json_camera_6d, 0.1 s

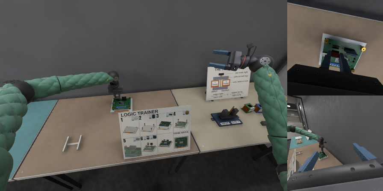R 397 -213 659, -87 -28 41, 47 -75 47, 110. L -226 13 1001, 0 74 68, 100 -5 5, 25. Base. Camera 765, 0 -74 -68
{"right": {"position": [0.397, -0.213, 0.659], "rotation": [-0.176, -0.601, -0.780, 0.467, -0.748, 0.471], "gripper": 0.110}, "left": {"position": [-0.226, 0.013, 1.001], "rotation": [-0.071, -0.673, 0.736, 0.998, -0.050, 0.050], "gripper": 0.025}, "base": [0.000, 0.000, 0.000]}

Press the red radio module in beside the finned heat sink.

{"right": {"position": [0.397, -0.213, 0.659], "rotation": [-0.177, -0.600, -0.780, 0.467, -0.749, 0.470], "gripper": 0.110}, "left": {"position": [-0.227, 0.008, 1.009], "rotation": [-0.070, -0.673, 0.736, 0.998, -0.050, 0.050], "gripper": 0.000}, "base": [0.000, 0.000, 0.000]}
